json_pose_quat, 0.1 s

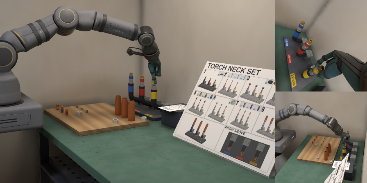R 681 6 162, -1 -3 -100, 86 50 -2, 0, tips 3 29 105, 23 46 105, 6 37 57. Base. Camera -169 -1265 396, 51 84 -18, 86 -52 1
{"arm": {"position": [0.681, 0.006, 0.162], "rotation": [0.003, 0.498, 0.867, -0.013], "gripper": 0.000, "thumb": [0.003, 0.029, 0.105], "index": [0.023, 0.046, 0.105], "middle": [0.006, 0.037, 0.057]}, "base": [0.000, 0.000, 0.000]}

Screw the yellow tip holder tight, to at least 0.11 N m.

{"arm": {"position": [0.681, 0.005, 0.162], "thumb": [0.013, 0.035, 0.104], "index": [0.019, 0.037, 0.102], "middle": [0.006, 0.037, 0.058]}}
